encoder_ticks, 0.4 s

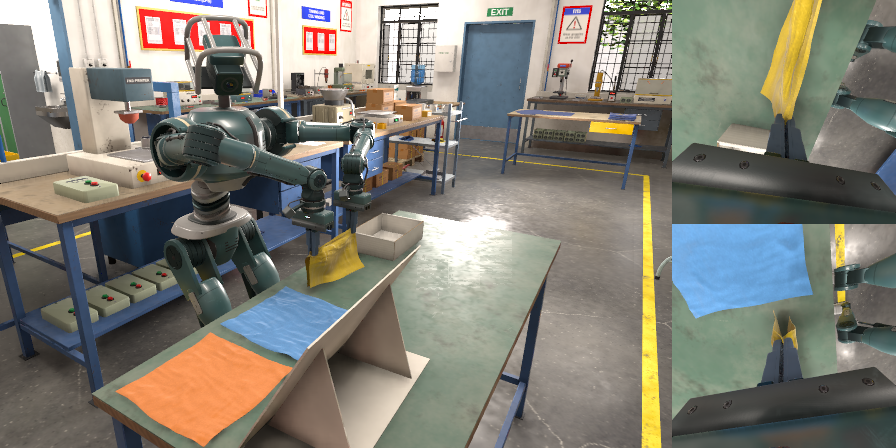R joints 105 29 -118 102 -81 67 -21, 443 -110 119, 0 0 -100, -100 2 0, 2. L joints 92 31 -101 101 90 -80 -21, 446 99 120, 0 0 -100, -100 1 0, 2. Torso joints 401. Base. Camera 1122 -1089 621, -50 80 -33, 85 53 1
3241,2376,706,3212,1129,2813,1813,2,3092,2395,900,3192,3071,1139,1810,2,401,0,0,2048

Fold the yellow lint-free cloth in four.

3301,2416,702,3356,1128,2815,1906,3,3118,2435,916,3331,3081,1113,1906,3,400,0,0,2048
